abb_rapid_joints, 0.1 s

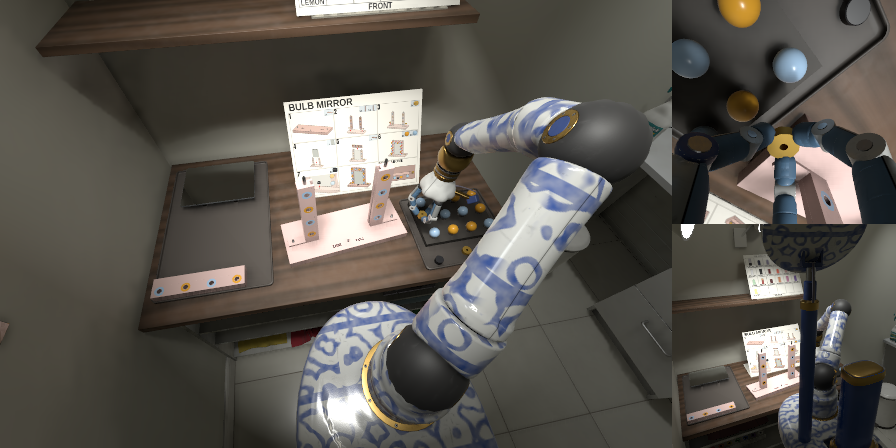R joints 55 41 35 102 -22 50 -122, 461 -194 87, -4 13 -99, -36 92 13, 18, tips 0 -17 146, 14 8 145, -16 10 147. Torso joints 582. Base. Head -10 55. Camera 11 138 756, 56 -10 -82, -17 -99 0
MoveAbsJ [54.7,41.2,34.9,102.4,-22.0,49.8,-121.7], vmax, fine, tool0;
g_MoveTo 18.4;
Set_thumb [0.0,-16.7,145.9];
Set_index [14.2,7.8,145.3];
Set_middle [-15.8,10.2,146.5];
Set_torso [582.5];
Set_base [0.0,0.0,0.0];
Set_head [-9.8,55.2];

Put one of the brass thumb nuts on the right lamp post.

MoveAbsJ [47.5,42.9,34.0,100.7,-21.8,48.7,-114.1], vmax, fine, tool0;
g_MoveTo 3.5;
Set_thumb [0.0,-2.2,138.3];
Set_index [-3.7,-0.4,135.3];
Set_middle [5.1,-3.1,133.6];
Set_base [0.0,0.2,0.0];
Set_head [-9.7,55.2];
